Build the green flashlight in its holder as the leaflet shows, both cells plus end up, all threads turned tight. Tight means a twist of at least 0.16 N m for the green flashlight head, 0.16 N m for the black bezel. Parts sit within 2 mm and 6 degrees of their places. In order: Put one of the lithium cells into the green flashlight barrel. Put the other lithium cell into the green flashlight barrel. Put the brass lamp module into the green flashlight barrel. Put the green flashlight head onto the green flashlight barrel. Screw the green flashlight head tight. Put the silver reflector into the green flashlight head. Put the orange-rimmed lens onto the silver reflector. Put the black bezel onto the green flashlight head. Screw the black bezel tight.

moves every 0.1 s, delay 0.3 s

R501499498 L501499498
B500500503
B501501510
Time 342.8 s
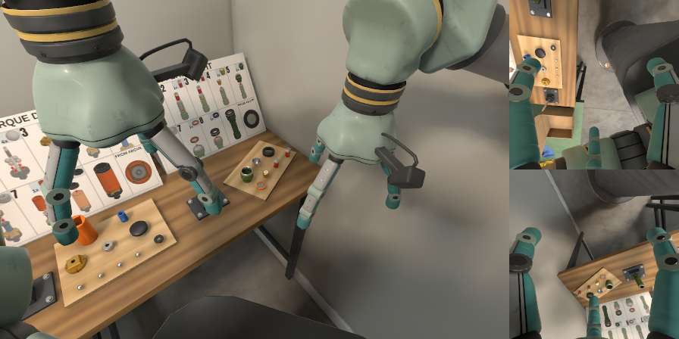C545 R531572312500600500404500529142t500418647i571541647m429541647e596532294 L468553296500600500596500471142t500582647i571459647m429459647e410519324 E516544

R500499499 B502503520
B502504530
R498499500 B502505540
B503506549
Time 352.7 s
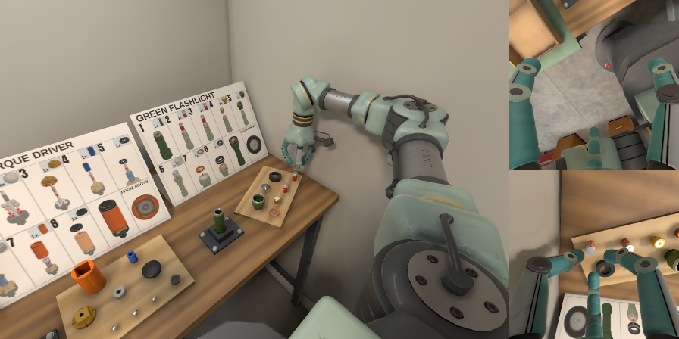C539 R533624408500600499408499462031t500476647i520512647m480511646e574559350 L426555233500600500571500570142t500582647i571459647m429459647e373522195 E456539

R500503498
R500509498
R499516498e496503501
R499520498
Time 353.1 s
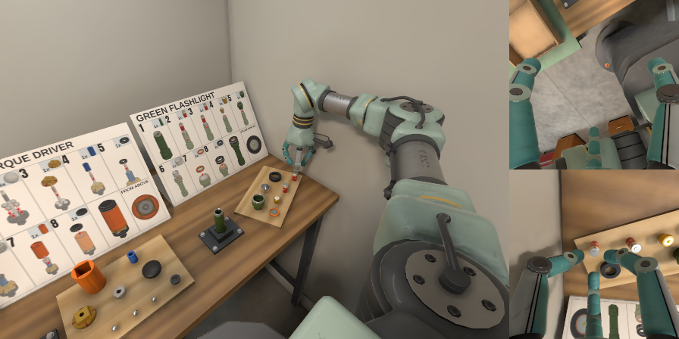C539 R534625409500600500406500465031t500476647i520512647m480511646e573559350 L426555233500600500571500570142t500582647i571459647m429459647e373522195 E456539

R499519498
R500516498t500505500i496498500m503499501
R500511498t500506500i496497500m504498501
R500506499t500506500i496497500m504498500
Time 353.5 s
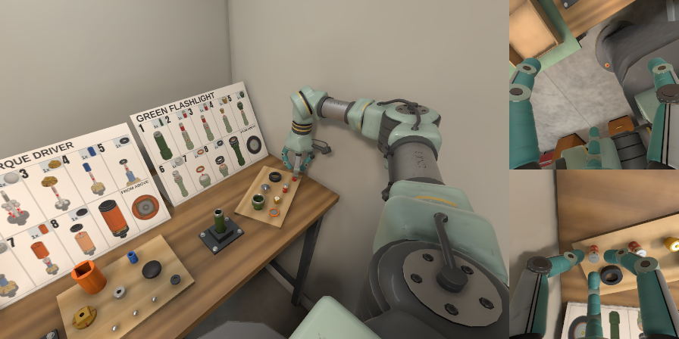C539 R534632409500600500406500465031t500476647i520512647m480511646e573560351 L426555233500600500571500570142t500582647i571459647m429459647e373522195 E456539

Rt500506500i496497500m505497500
Rt500506500i495497500m505497500
Rt500506500m505497500
Rt500506500i495497500m506497500
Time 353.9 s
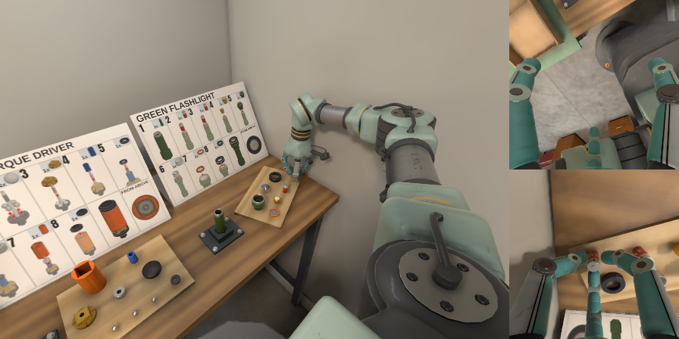C539 R534636409500600500406500465023t500482647i517510647m483510647e572562351 L426555233500600500571500570142t500582647i571459647m429459647e373522195 E456539

Rt500504498i496498498m505497498
Rt500509495i488493493m512493493
R500496498t500515491i481489487m519489487
R500491498t500516491i479488486m521488486
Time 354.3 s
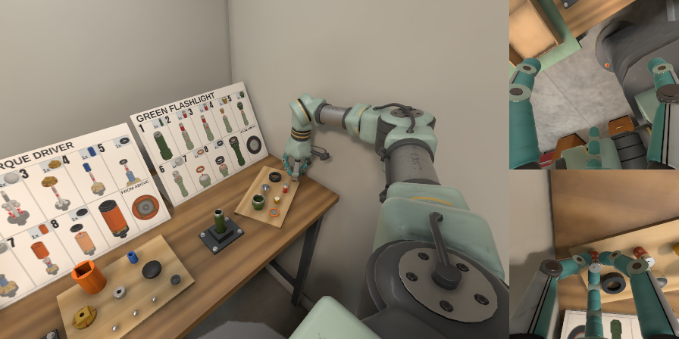C539 R534636409500600500406500465014t500487648i514508648m487508648e572562351 L426555233500600500571500570142t500582647i571459647m429459647e373522195 E456539

R498482496
R493474491500499500500i480489487
R483470482500495500500
R472469472500489500500
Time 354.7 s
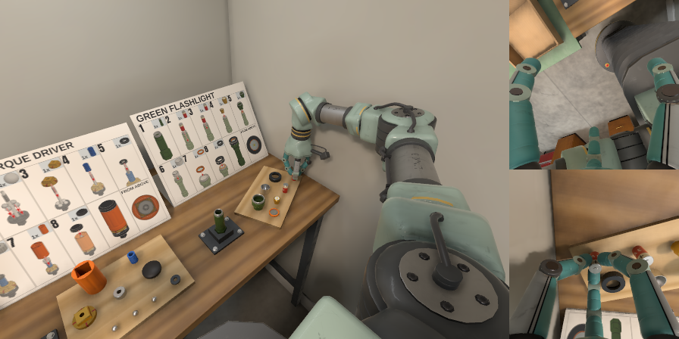C539 R534635409500600500406500465011t500488646i512507646m488507647e572562351 L426555233500600500571500570142t500582647i571459647m429459647e373522195 E456539

R462471463500484500500
R457474458500482500500
R455478456500481500500
R454481455500481500500
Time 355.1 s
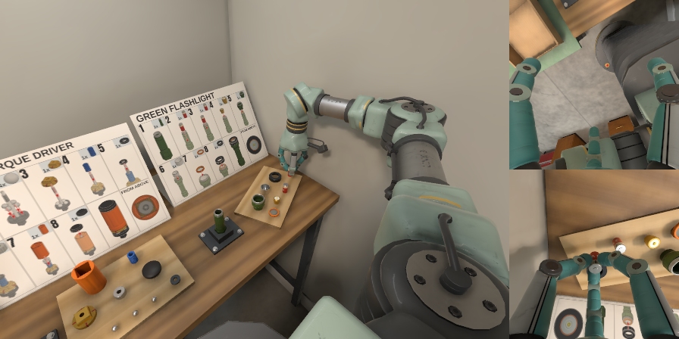C539 R527626403500600500409500458011t500488646i512507646m488507647e574559350 L426555233500600500571500570142t500582647i571459647m429459647e373522195 E456539

R454483454500481500500
R453483454500481500500
R454484454500481500500e474492510 Le500501500
R453485454500481500500e470492511
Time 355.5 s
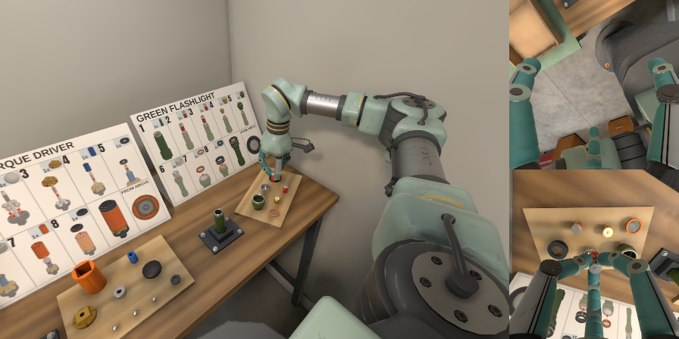C539 R512619388500600500421500439011t500488646i512507646m488507647e573557351 L426555233500600500571500570142t500582647i571459647m429459647e373522195 E456539

R453486454499481500500e467492511
R453487453499481500500e463493511
R456488456499482500500
R461490460500484500500
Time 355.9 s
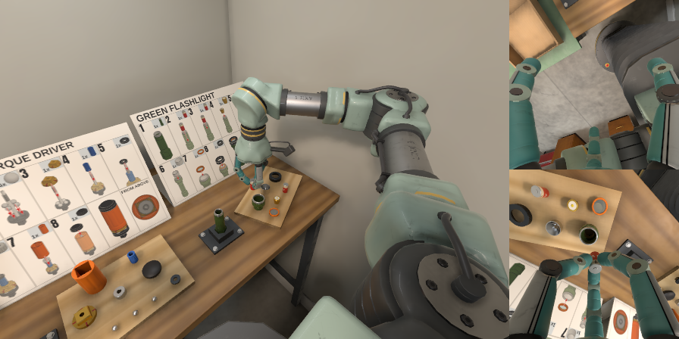C539 R496613373500600501437501422011t500488646i512507646m488507647e566554354 L426555233500600500571500570142t500582647i571459647m429459647e373522195 E456539

R468491468500487500500
R476493475500490500500
R484495483500493500500
hold
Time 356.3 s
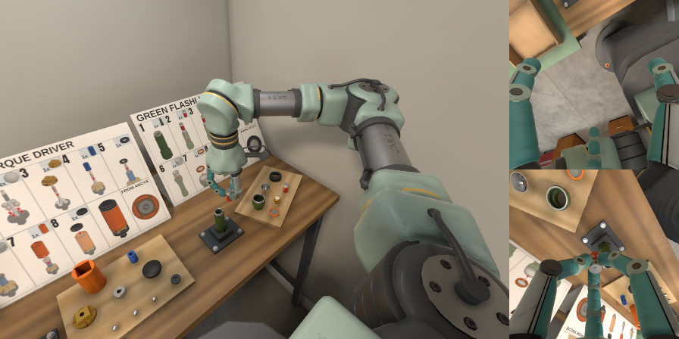C539 R481610358500600500454500411011t500488646i512507646m488507647e553552357 L426555233500600500571500570142t500582647i571459647m429459647e373521195 E456539

R498498496499499501500
hold
R501499499
R500499499500500500500
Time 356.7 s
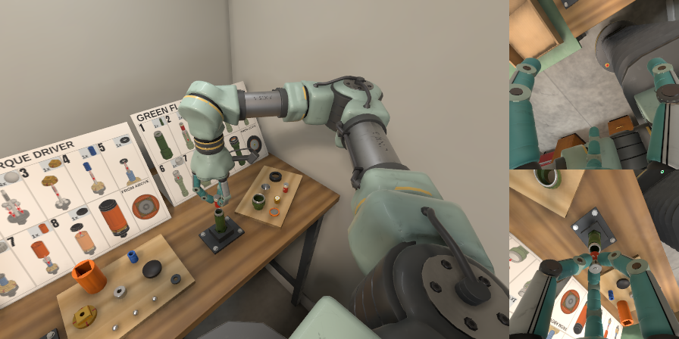C539 R476609353500600500462501408011t500488646i512507646m488507647e546551358 L426555233500600500571500570142t500582647i571459647m429459647e373521196 E456539

R500500499
R500504499
R500510499i479490487m521490486
R500512499
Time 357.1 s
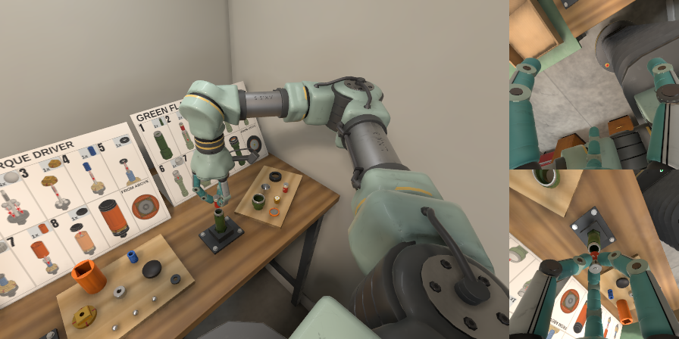C539 R476609353500600499461499408011t500488646i512507646m488507647e546551358 L426555233500600500571500570142t500582647i571459647m429459647e373521195 E456539

R500511500
R500508500
R501506499
R500505499
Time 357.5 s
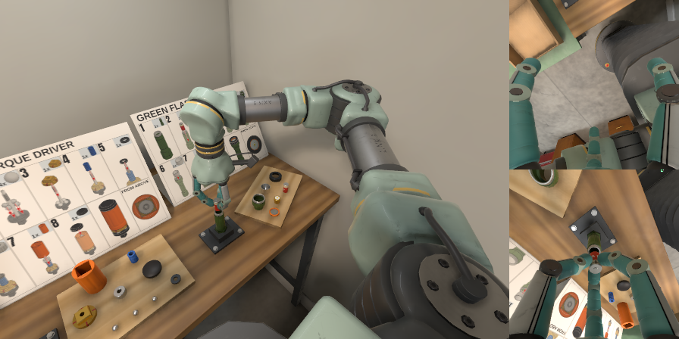C539 R476612353500600500461500408011t500489646i512507646m488507647e546553358 L426555233500600500571500570142t500582647i571459647m429459647e373521196 E456539

R500506499
R500506499
R501506499
R501505498
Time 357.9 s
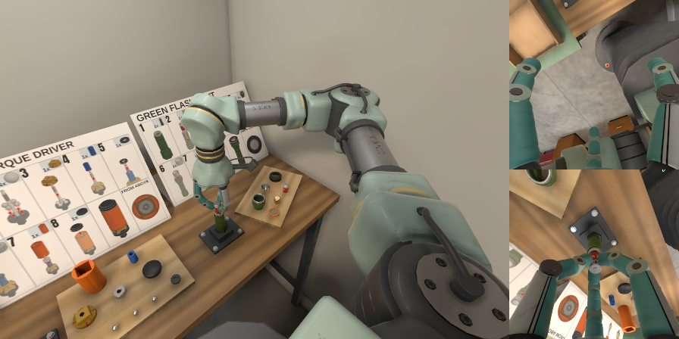C539 R476614353500600500461500408011t500489646i512507646m488507647e546554358 L426555233500600500571500570142t500582647i571459647m429459647e373521195 E456539

R501505498
hold
hold
hold
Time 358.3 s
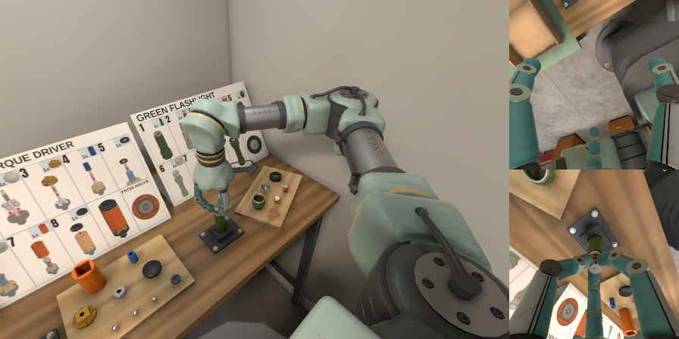C539 R476617353500600500461500408011t500489646i512507646m488507647e546556358 L426555233500600500571500570142t500582647i571459647m429459647e373521195 E456539

hold
R500498499500502500500t500507496i489495494m511494494
R500498499500503500500t500501500i499500500m501500500
Rt500498500i501501500m499501500
Rt500497500i502501500m498501500
Rt500496499i503502499m497502499
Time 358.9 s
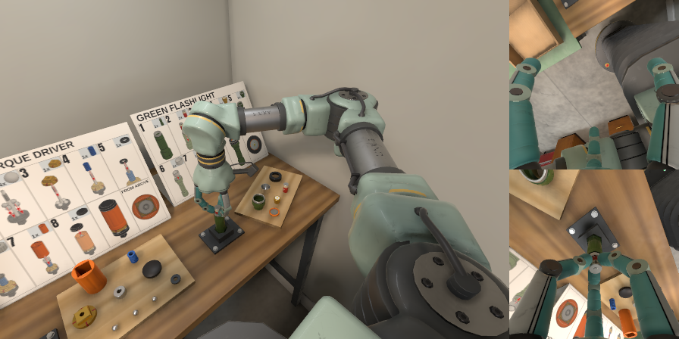C539 R476618353500600500461500408011t500488646i512507646m488507647e546556358 L426555233500600500571500570142t500582647i571459647m429459647e373521195 E456539

Rt500492499i506503499m494503499
Rt500493500i505503500m495503500
R501499499i503502500m497502500
hold
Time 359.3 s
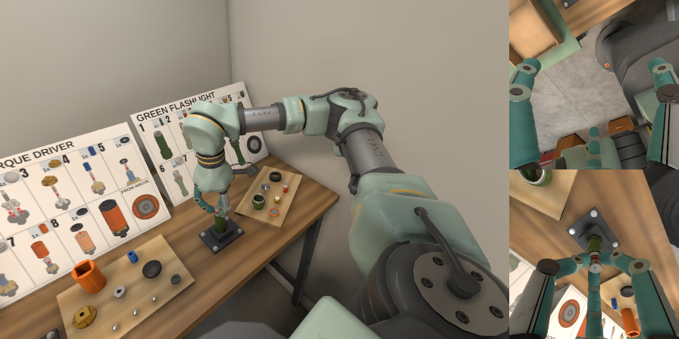C539 R476618353500600500459500409017t500485646i515508647m485508647e546556358 L426555233500600500571500570142t500582647i571459647m429459647e373521195 E456539

hold
R501499499
R501499500
hold
R501499499
hold
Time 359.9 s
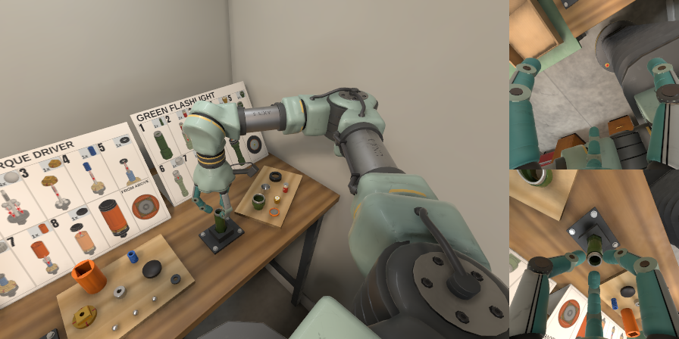C539 R476618353500600500459500409028t500478646i519511646m481511646e546556358 L426555233500600500571500570142t500582647i571459647m429459647e373521195 E456539

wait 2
R501493499501499500500t500498500i501501500m499501500
R502487501501497500500
R511486508500495500500
R522491516500494500500
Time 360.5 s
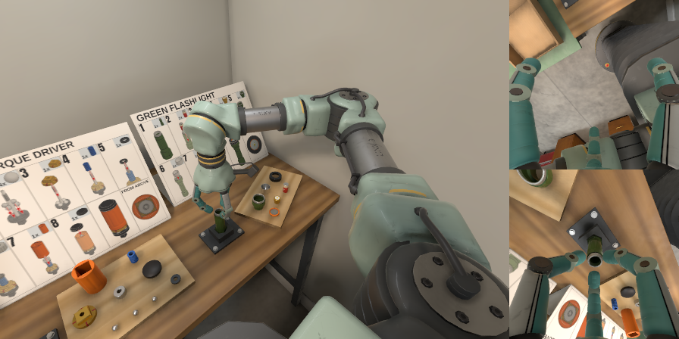C539 R476618353500600500459500409028t500478646i519511646m481511646e546556358 L426555233500600500571500570142t500582647i571459647m429459647e373521195 E456539

R535499527500490500500
R544506535500485500500
R550510540500481500500
R552512542500480500500
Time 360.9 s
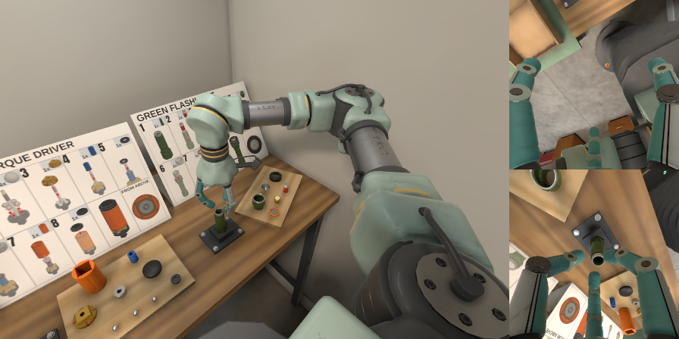C539 R479615356500600500463500407031t500476646i520512646m480512647e550554358 L426555233500600500571500570142t500582647i571459647m429459647e373521195 E456539

R552512542501479500500
R551513541501479500500
R551514540501479500500
R550514539500480500500
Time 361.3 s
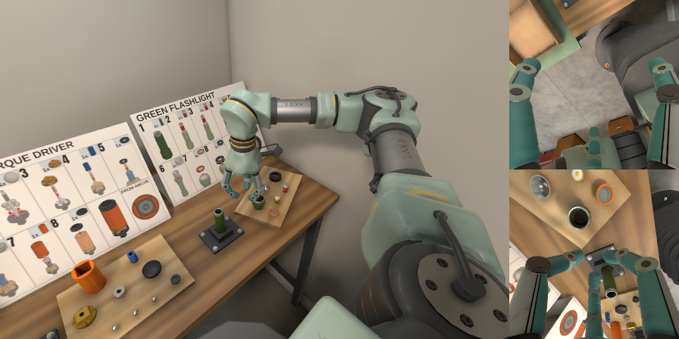C539 R494618369500600499482499402031t500476646i520512646m480512647e563555355 L426555233500600500571500570142t500582647i571459647m429459647e373521195 E456539

R546513536500482500500
R539512531501484500500
R530510523501487499500
R521508516501490499500
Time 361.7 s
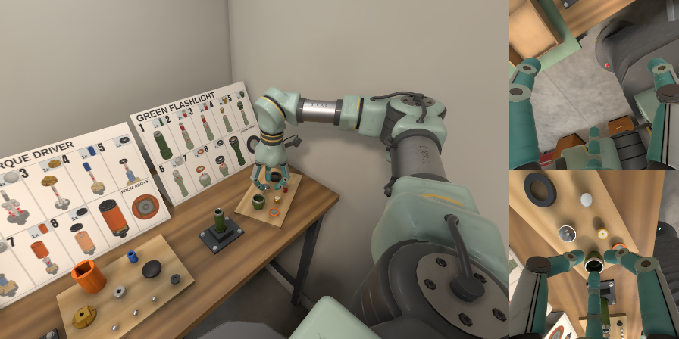C539 R512623384499600499507499400031t500476646i520512646m480512647e574556350 L426555233500600500571500570142t500582647i571459647m429459647e373522195 E456539

R512505509
hold
hold
hold
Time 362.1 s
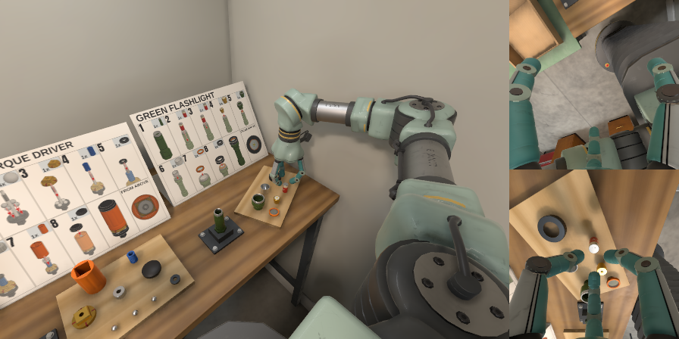C539 R523627393500600499523499403031t500476646i520512646m480512647e577557349 L426555233500600500571500570142t500582647i571459647m429459647e373522195 E456539

hold
hold
R499498498
R499497498
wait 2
R500498498
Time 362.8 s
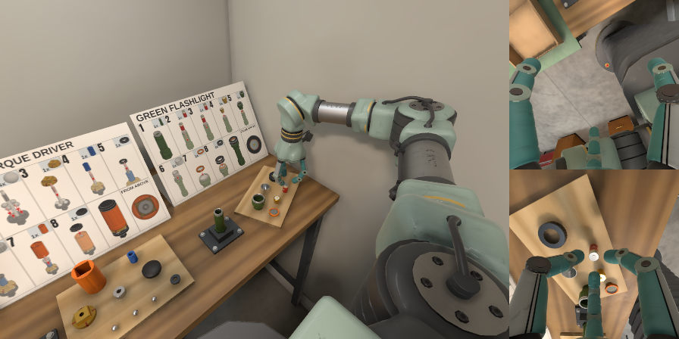C539 R524628394500600500525500403031t500476646i520512646m480512647e577558349 L426555233500600500571500570142t500582647i571459647m429459647e373522195 E456539

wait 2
R500505498
R500512498e496500503
R500517498
R500517499t500504500i497498500m503498500
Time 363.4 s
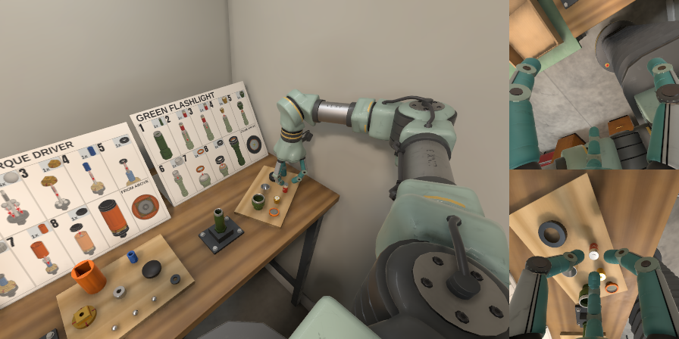C539 R524628394500600500525500403031t500476646i520512646m480512647e577557349 L426555233500600500571500570142t500582647i571459647m429459647e373522195 E456539

R500513499m504497500
R500509499t500504500i497498500
Rt500504500i496498500m504497500
Rt500504500i496498500m504498500
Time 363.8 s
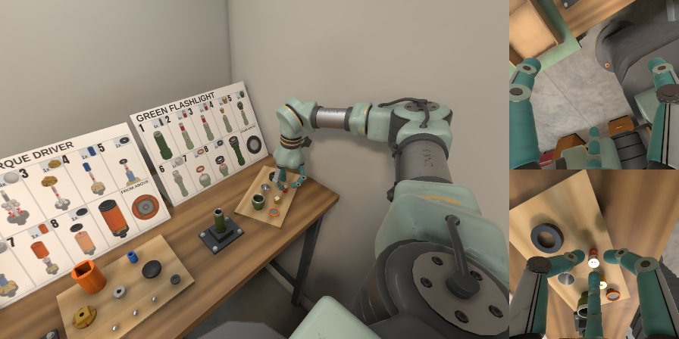C539 R524634394500600500525500403028t500478646i519511646m481511647e576558349 L426555233500600500571500570142t500582647i571459647m429459647e373522195 E456539

R500499498t500504500i496498500m504498500
Rt500504500i496498500m505498500
Rt500504500i496498500m505497500
Rt500499500i498499500m501500500
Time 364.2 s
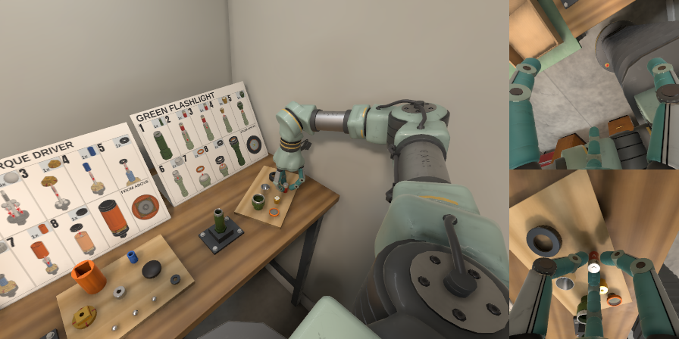C539 R524636394500600500525500403018t500483646i515509646m486508647e576559349 L426555233500600500571500570142t500582647i571459647m429459647e373522195 E456539

R500496499t500506497i493495496m508495495
R500491499t500512494i486491491m515491490
R497484496t500517491i480489487m520488486
R491477491500498500500i481490488
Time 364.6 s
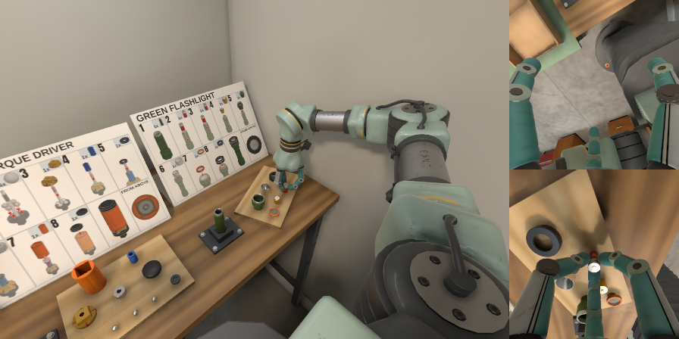C539 R524636394500600500525500403015t500484647i513508647m487507648e576559349 L426555233500600500571500570142t500582647i571459647m429459647e373522195 E456539

R482473483500494500500t500515492m518489488
R471472475500488500500
R463472468500482500500
R458473464500479500500
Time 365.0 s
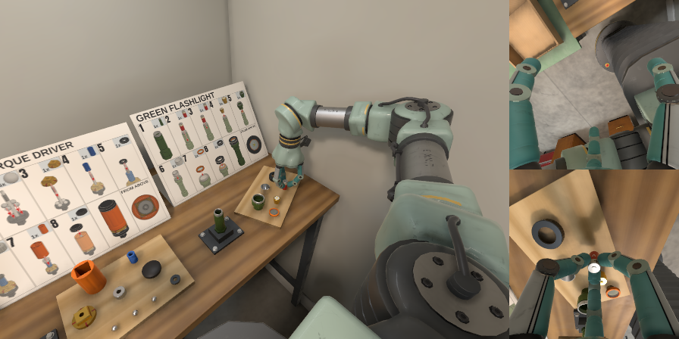C539 R523631393500600500526500403011t500486646i512507646m489507646e576558349 L426555233500600500571500570142t500582647i571459647m429459647e373522195 E456539

R457475462500478500500
R456476461500479500500
R456478461500479500500
R455478461500478500500
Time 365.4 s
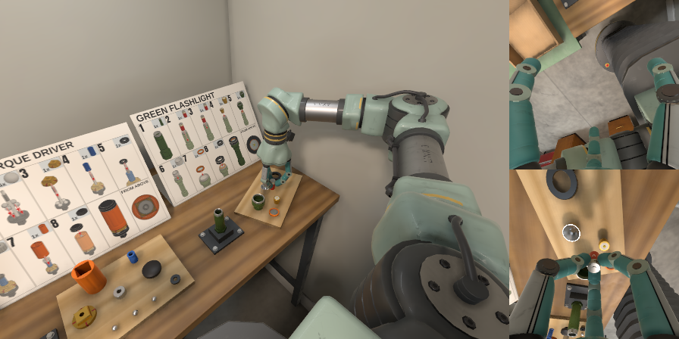C539 R510622383500600500545500411011t500486646i512507646m489507646e574555350 L426555233500600500571500570142t500582647i571459647m429459647e373522195 E456539

R455480461500478500500
R455481460500478500500e462485510
R458483462499480500500e462486509
R462486466499482500500
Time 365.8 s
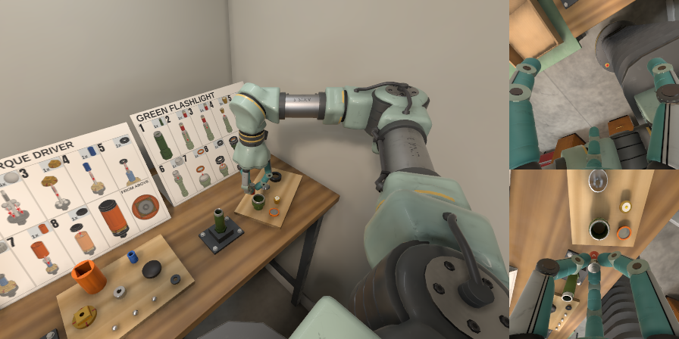C539 R495615370500600500566500425011t500486646i512507646m489507646e565552354 L426555233500600500571500570142t500582647i571459647m429459647e373522195 E456539

R469489472499485500500
R476494478500488501500
R485496485500492501500m517488488
R492498492
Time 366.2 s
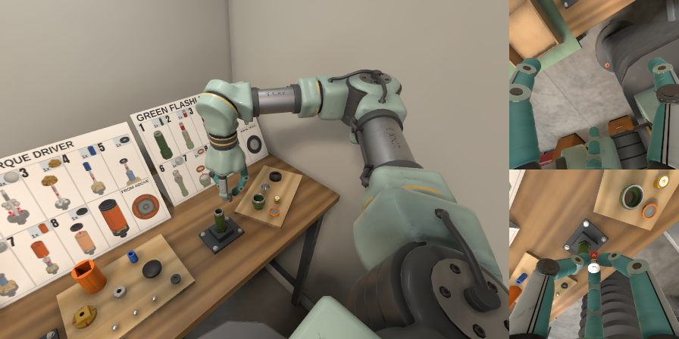C539 R483610359500600500581500441011t500486646i512507646m489507646e553547357 L426554233500600500571500570142t500582647i571459647m429459647e373521195 E456539

hold
hold
hold
hold
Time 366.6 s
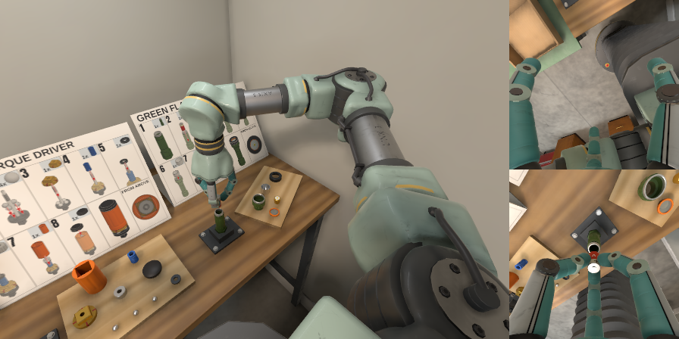C539 R476609353500600500587500451011t500486646i512507646m489507646e546547358 L426555233500600500571500570142t500582647i571459647m429459647e373522196 E456539

hold
hold
R501499500
hold
hold
R501498499
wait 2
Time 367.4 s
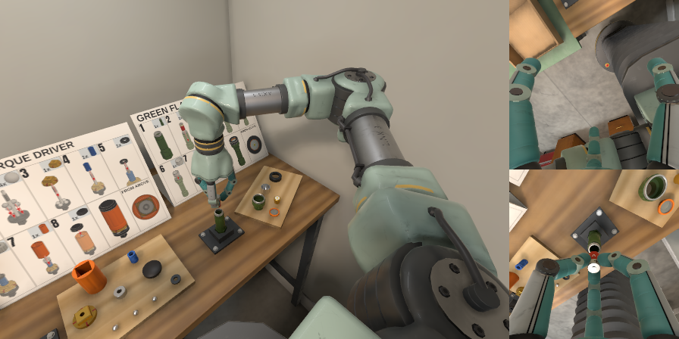C539 R476609353500600500587500451011t500486646i512507646m489507646e546547358 L426555233500600500571500570142t500582647i571459647m429459647e373522195 E456539

R501504498
R501510498
R501513498
R500512498
R500509498
R500507498
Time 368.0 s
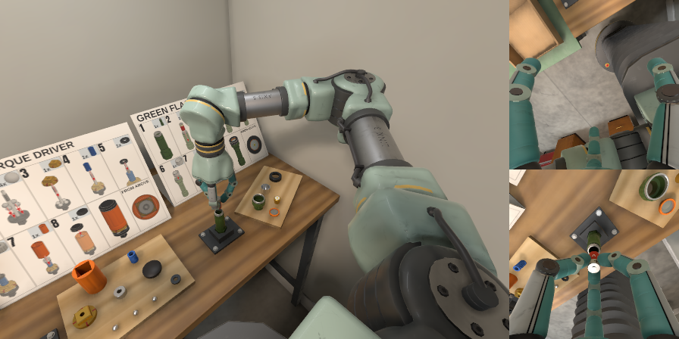C539 R476611353500600500587500451011t500486646i512507646m489507646e546548358 L426555233500600500571500570142t500582647i571459647m429459647e373522196 E456539

R500506499
R500507499
R501507499
R501506499
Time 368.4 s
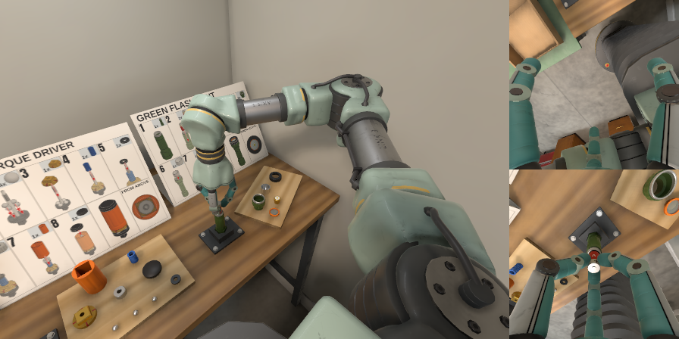C539 R476615353500600500587500450011t500486646i512507646m489507646e546550358 L426555233500600500571500570142t500582647i571459647m429459647e373522195 E456539

R501504499
hold
hold
hold
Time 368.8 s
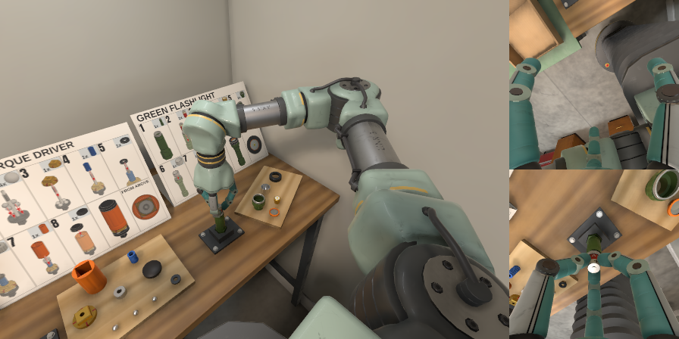C539 R476618353500600500587500450011t500486646i512507646m489507646e546551358 L426555233500600500571500570142t500582647i571459647m429459647e373522195 E456539

R500498499500502500500t500511494i486491491m513490492
R500498499500503500500t500504498i495497497m504497497
Rt500499500i501500500m499500500
Rt500498500i502501500m498501500
Rt500497500i503502500m498502500
